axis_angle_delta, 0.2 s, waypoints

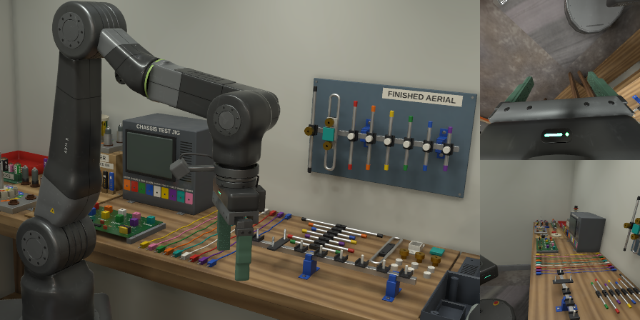R 336 -354 260, 0 0 -100, 0 100 0, 110. Base. Camera 99 -1245 644, 26 94 -24, 97 -25 4

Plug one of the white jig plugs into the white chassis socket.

position: 0.0 0.0 -2.0
base: 0.0 0.0 0.0
